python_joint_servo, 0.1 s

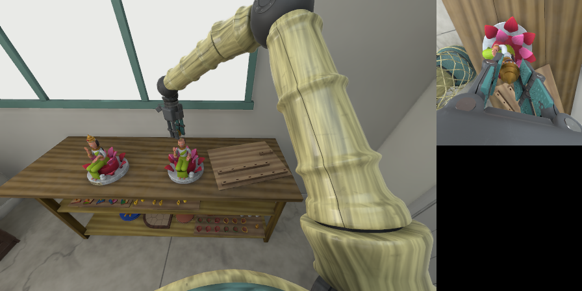R joints 132 8 31 84 -33 -59 -5, 835 -50 262, 0 -1 -100, 65 -76 1, 31. Torso joints 642. Base. Head -19 38. Camera 132 -28 703, 75 -25 -61, -32 -95 0
arm.servo_j([2.309, 0.137, 0.535, 1.467, -0.574, -1.038, -0.095])
arm.gripper.move(0.031)
torso.move(0.642)
base.move(0.000, 0.000, 0.000)
head.move(-0.329, 0.660)

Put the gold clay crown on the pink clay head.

arm.servo_j([2.314, 0.145, 0.536, 1.479, -0.574, -1.027, -0.095])
arm.gripper.move(0.021)
